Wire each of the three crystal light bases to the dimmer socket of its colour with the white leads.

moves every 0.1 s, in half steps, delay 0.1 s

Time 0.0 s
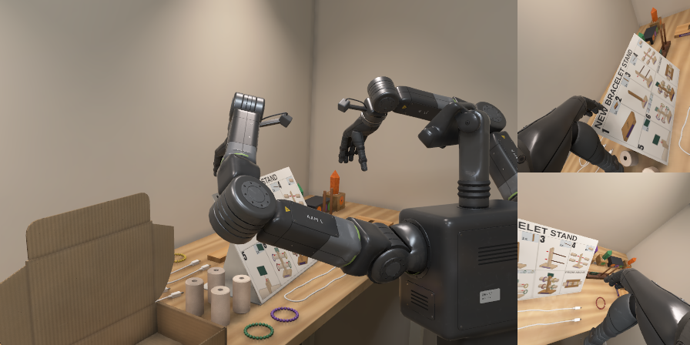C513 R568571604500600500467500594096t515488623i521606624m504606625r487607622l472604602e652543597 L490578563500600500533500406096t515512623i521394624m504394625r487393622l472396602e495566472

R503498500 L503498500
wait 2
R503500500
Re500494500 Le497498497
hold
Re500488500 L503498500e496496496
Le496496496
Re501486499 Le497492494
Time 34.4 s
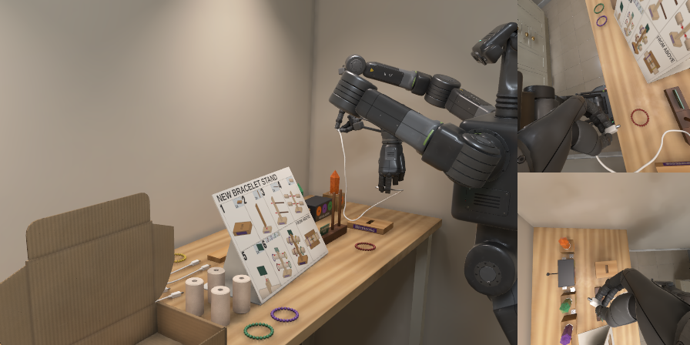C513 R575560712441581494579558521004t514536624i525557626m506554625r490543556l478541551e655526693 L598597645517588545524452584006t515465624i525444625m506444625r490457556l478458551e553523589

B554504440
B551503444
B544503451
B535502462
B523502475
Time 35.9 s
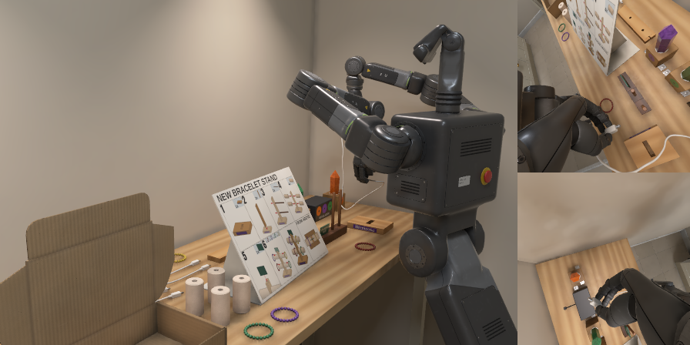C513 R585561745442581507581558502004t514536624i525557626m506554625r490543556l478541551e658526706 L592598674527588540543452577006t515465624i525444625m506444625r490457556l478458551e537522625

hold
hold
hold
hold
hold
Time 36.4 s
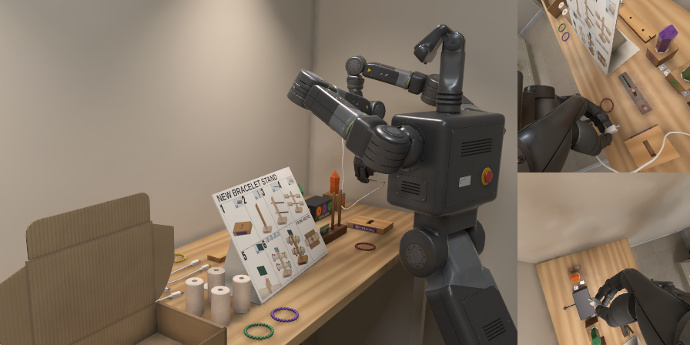C513 R585561745442581507581558502004t514536624i525557626m506554625r490543556l478541551e658526706 L592597674527588540543452577006t515465624i525444625m506444625r490457556l478458551e537523625

hold
Rt504515495i497490496m500494497
hold
L497498497
L476502513
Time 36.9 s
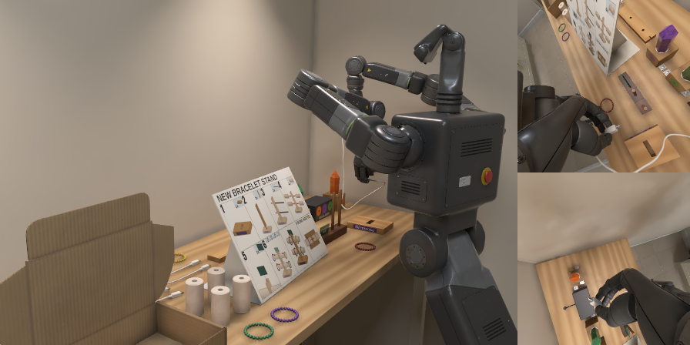C513 R585560745442581507581558502004t515536624i524557626m507554625r490543556l478541551e658526706 L592597674527588540543452577006t515465624i525444625m506444625r490457556l478458551e537522625

L449508531
L428514544497500500500
L420518550
L418524551499500501500
L420528550499500501500
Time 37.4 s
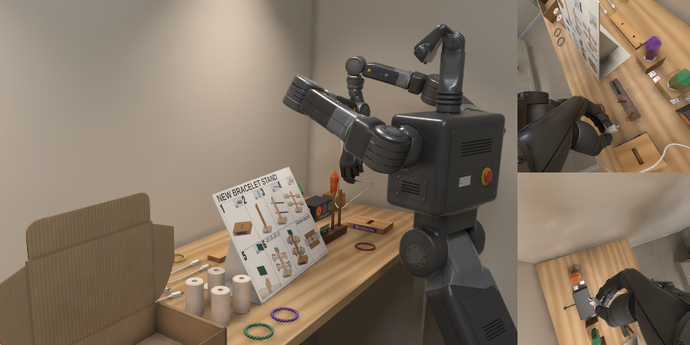C513 R585561745442581507581558502004t515536624i524557626m507554625r490543556l478541551e658526706 L578601683527588538543453577006t515465624i525444625m506444625r490457556l478458551e532529625

L424534546497500503500
L425542544497500503500
L435556537496500501500
L442570527494500503500
L460584511494500503500
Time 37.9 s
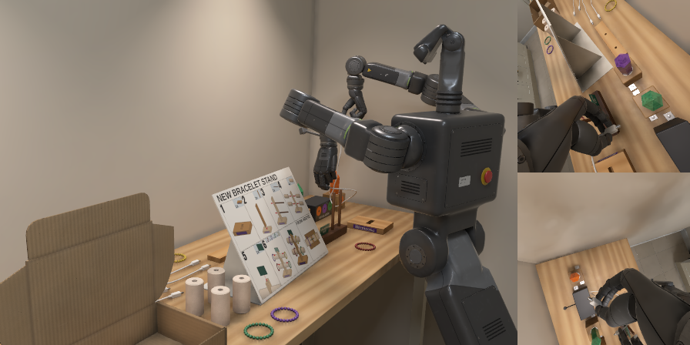C513 R585560745442581508581558502004t515536624i524557626m507554625r490543556l478541551e659526706 L559613695526590535543457579006t515465624i525444625m506444625r490457556l478458551e532540629

L480592500494502503500
L496590490
L503584486497500503500
L499568490
L489548500
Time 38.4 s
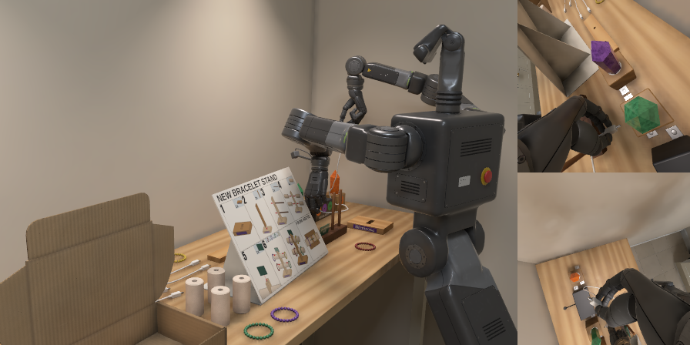C513 R585560745442581508581558502004t515536624i524557626m507554625r490543556l478541551e659526706 L556635694525592530545461581006t515465624i525444625m506444625r490457556l478458551e535554632

L483522509
L483508509e503522500
L487498507
L489498503
L492496503
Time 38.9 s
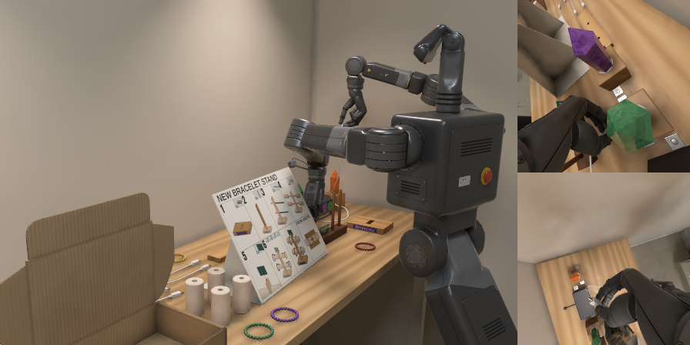C513 R585560745442581507581558502004t515536624i524557626m507554625r490543556l478541551e659526706 L552640697525592530545461581006t515465624i525444625m506444625r490457556l478458551e535558632

L492498503e504512504
L490496504e503516503
L489498506e501518499
hold
L492498503501498501500
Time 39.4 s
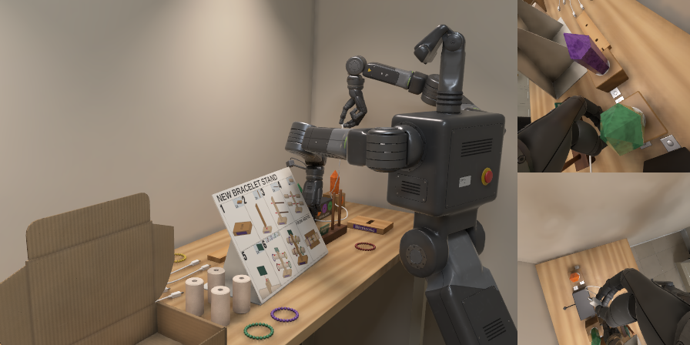C513 R585560745442581508581558502004t515536624i524557626m507554625r490543556l478541551e658526706 L551640697525592530545462581006t514465624i524444625m506444625r490457556l478458551e536560632

hold
L493496501
hold
hold
L489494506t503482493i497510496m499510495
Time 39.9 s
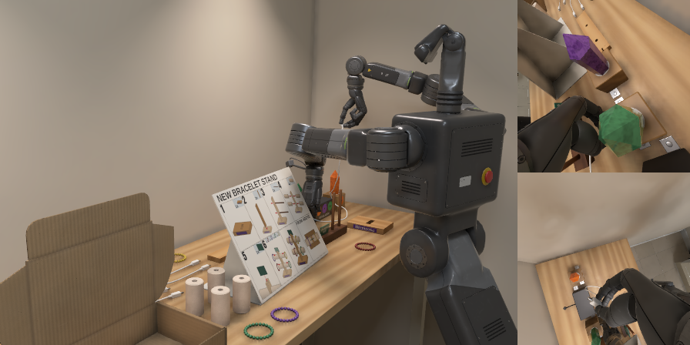C513 R585560745442581507581558502004t515536624i524557626m507554625r490543556l478541551e658526706 L551640698525592530544462581006t514464624i524444625m506444626r490457556l478458551e536561632

L482492510t503481493e504508501
Rt502515495 L479492513501498501500e506510500
L480492511t504481493e504512499
L480492511
L482492507
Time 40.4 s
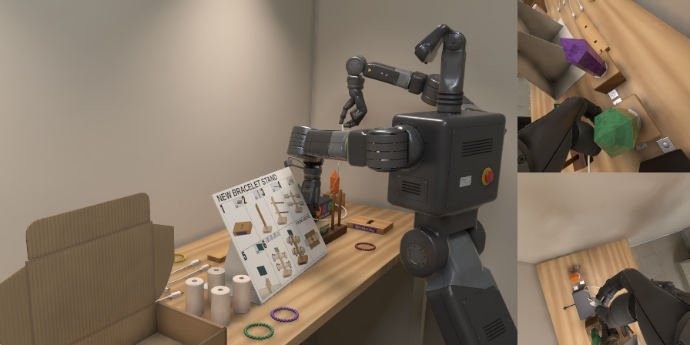C513 R585560745442581508581558502004t514536624i524557626m507554625r490543556l478541551e658526706 L549640699525592529544462581005t512463624i523443625m505443626r490457556l478458551e537563632

L490496501
L499498496504500501500
L504500490503502500500
L508500489
L508500489
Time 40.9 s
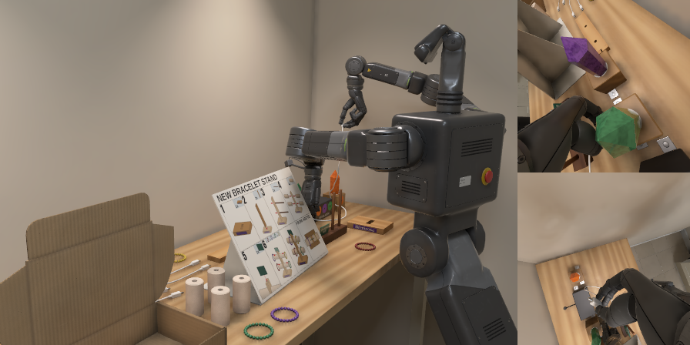C513 R584561745442581507581558502004t514536624i524557626m507554625r490543556l478541551e658526706 L550640698525592530545461581005t514464624i523443625m505444625r490457556l478458551e535563631

hold
hold
hold
hold
hold
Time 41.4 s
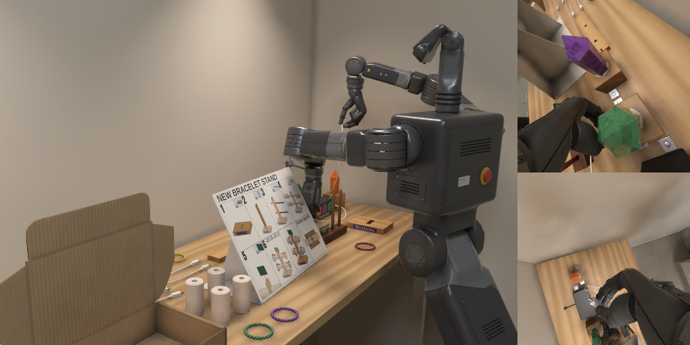C513 R585561745442581507581558502004t514536624i524557626m507554625r490543556l478541551e659526706 L550640698524592531545461580005t515464624i523444625m506445625r490457556l478458551e534563631

hold
L507498493
R500500494
R501524493501496499500 L501498496t502486495i499506498m500505497r500501502l500500501
R501558490504490496500 L499498499t501499498i500496499m501495499r500503503l501501503
R503592489510482493500 L497498500t500509500i501488500m501487500r500502505l501502507
R503610486514476491500 L497496500t500512500i501487500m500486500r500502508l500502505
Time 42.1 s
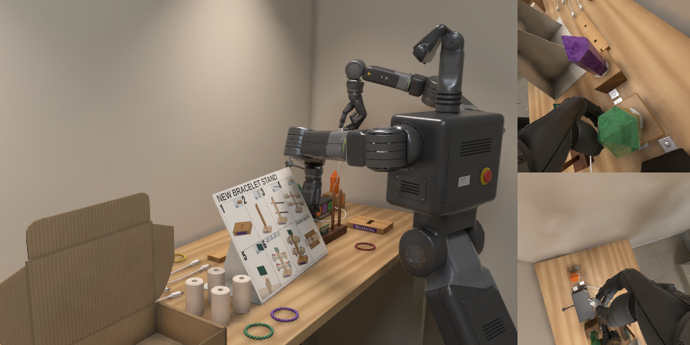C513 R585568744443582507582557507004t514536624i524557626m507554625r490543556l478541551e661531708 L550640698525592530545461580008t515465623i524441625m506442624r490459558l478459553e535563631

R503622483516472490500 L496484493t500512501i500490501m500490501l500501503
R503626483518468490500 L496470484t500506501r500500504l500500502
R503624483521464490500 L500452480t500501500i499499500
R504622482523462491500 L507442479499500501500t500499500r500500501l501500502
R506624480525460494500e513546507 L510446473492500509500
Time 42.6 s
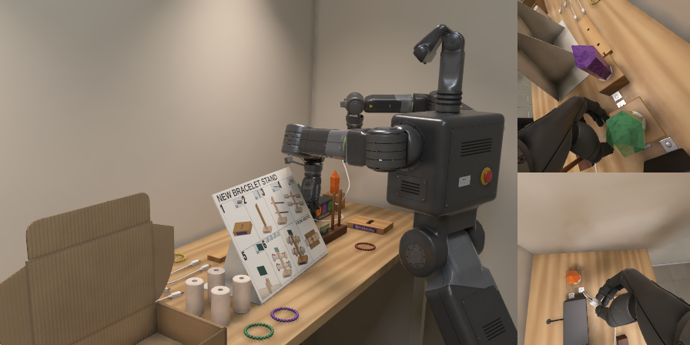C513 R586600741449586505580546538004t514536624i524557626m507554625r490543556l478541551e666543711 L550634696525592531545461581032t515477624i523430625m506430625r490460565l478461558e531558629

R506624480527458496500e511546506 L507460467485500518500
R506622480525460497500e508546503 L497484472483500523500
R506624480523462500500 L487506479485500521500
R504608482518470501500 L484512487489500514500
R503584483516478501500 L491504492494500506500
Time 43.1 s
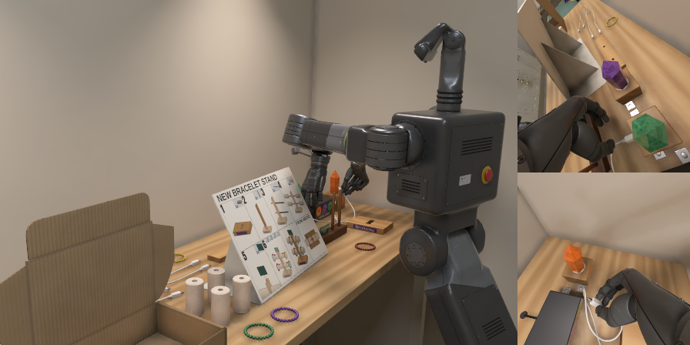C513 R587632736449586505562533571004t514536624i524557626m507554625r490543556l478541551e669555712 L549629690511598519549478584031t515476624i523430625m506430625r490460566l479461559e535554632

R503548489510488501500
R501520493 L499498496
hold
R500496497500500500500
hold
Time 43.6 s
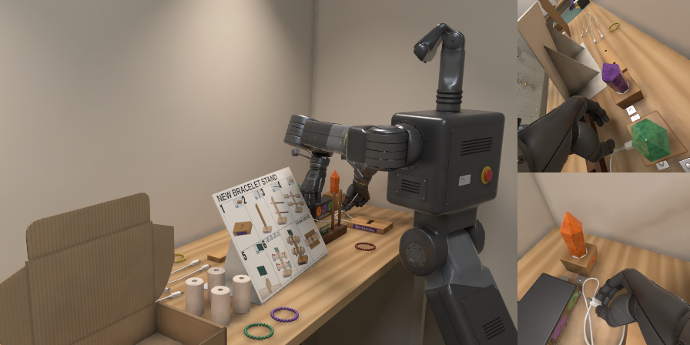C513 R588641735448585506556529577004t514536624i524557626m507554625r490543556l478541551e669559712 L548629689509598518550480584031t515476624i523430625m506430625r490460566l479461559e535554632

hold
hold
R500496500 L499500496
hold
hold
hold
